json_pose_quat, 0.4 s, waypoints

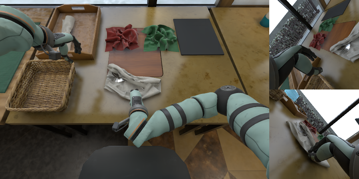R 394 1 22, 40 0 -92, 92 1 40, 0, tips 13 29 104, 19 37 104, 3 36 104. L 495 221 173, 0 0 -100, -94 33 0, 34, tips 13 -16 104, 18 -63 105, 3 -62 105. Base. Head 0 52. Camera 163 1 542, 46 0 -89, 0 -100 0
{"right": {"position": [0.394, 0.001, 0.022], "rotation": [0.146, 0.689, 0.695, 0.144], "gripper": 0.000, "thumb": [0.013, 0.029, 0.104], "index": [0.019, 0.037, 0.104], "middle": [0.003, 0.036, 0.104]}, "left": {"position": [0.495, 0.221, 0.173], "rotation": [0.001, 0.577, -0.817, 0.001], "gripper": 0.034, "thumb": [0.013, -0.016, 0.104], "index": [0.018, -0.063, 0.105], "middle": [0.003, -0.062, 0.105]}, "base": [0.000, 0.000, 0.000], "head": [0.000, 0.899]}

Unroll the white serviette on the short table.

{"right": {"gripper": 0.017, "thumb": [0.013, 0.025, 0.104], "index": [0.018, 0.057, 0.106], "middle": [0.003, 0.054, 0.105]}, "left": {"thumb": [0.013, -0.017, 0.104]}}
